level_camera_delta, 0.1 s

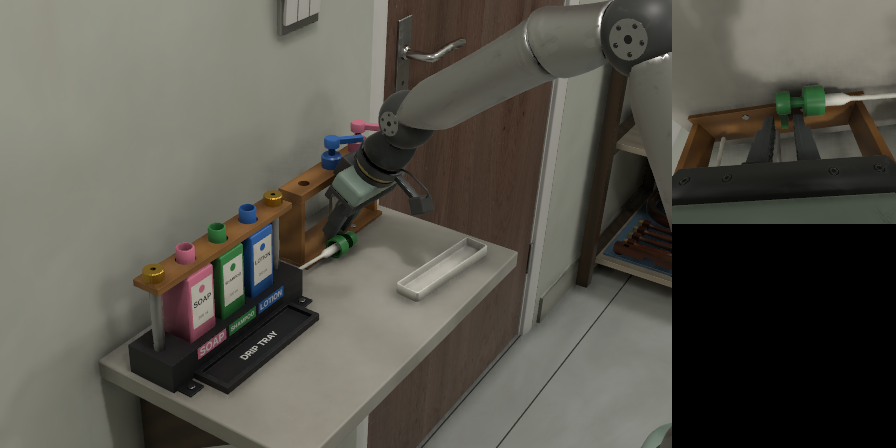R 17 713 1238, -39 88 27, -61 -3 -79, 20. Camera 742, 1 50 87, 100 -2 0

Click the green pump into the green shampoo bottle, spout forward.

R498508500498500498500
